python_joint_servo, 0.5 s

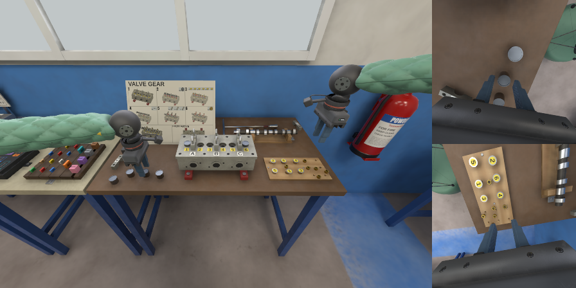R joints -40 120 35 119 106 -71 -47, 654 -392 152, 0 0 -100, 100 3 0, 32. L joints 93 64 -102 129 -95 82 -26, 592 283 37, 0 0 -100, -100 0 0, 40. Torso joints 563. Base. Head 0 39. Camera 146 0 532, 77 0 -64, 0 -100 0
right.servo_j([-0.699, 2.097, 0.604, 2.069, 1.844, -1.243, -0.822])
right.gripper.move(0.032)
left.servo_j([1.626, 1.123, -1.773, 2.245, -1.655, 1.431, -0.446])
left.gripper.move(0.040)
torso.move(0.563)
base.move(0.000, 0.000, 0.000)
head.move(0.000, 0.682)

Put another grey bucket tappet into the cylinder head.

right.servo_j([-0.704, 2.097, 0.602, 2.070, 1.840, -1.238, -0.820])
left.servo_j([1.615, 1.118, -1.790, 2.240, -1.673, 1.413, -0.445])
left.gripper.move(0.000)
torso.move(0.566)
